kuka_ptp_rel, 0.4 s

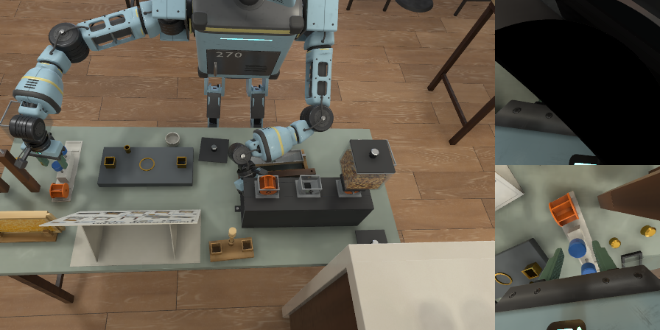R joints 89 76 -75 67 89 -79 0, 450 -649 107, 0 0 -100, -17 -99 0, 55. L joints 76 7 -81 78 6 -97 100, 577 67 36, 61 41 -68, 53 -84 -2, 55. Torso joints 431. Base. Camera 1098 -108 1210, -50 10 -86, 5 100 8

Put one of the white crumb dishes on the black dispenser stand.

R: PTP_REL {A1 -1.72, A2 -0.79, A3 -0.27, A4 -1.12, A5 0.31, A6 2.03, A7 -0.43}
L: GRIP(48.4)
